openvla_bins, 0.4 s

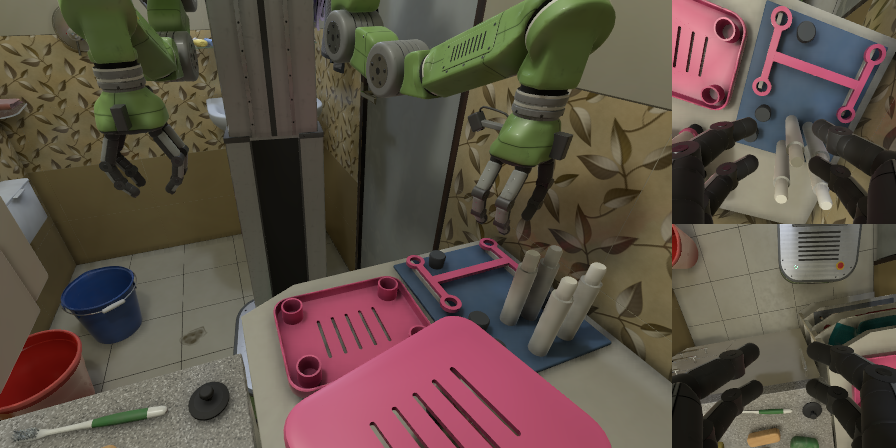R -300 -69 576, 1 84 55, 98 -10 15, 39, tips 18 -28 147, 18 27 146, -18 27 146, -18 -27 146. L 257 -16 527, 1 84 55, 80 -33 49, 46, tips 18 31 146, 18 -31 146, -18 -31 146, -18 31 146. Base. Camera 487, -1 -84 -55

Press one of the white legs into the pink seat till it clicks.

128 128 128 128 128 128 81 128 128 128 128 128 128 128 128 128 128 128 128 146 139 125 127 56 82 93 128 128 128 128 128 128 128 128 128 128 128 128 128 128 128
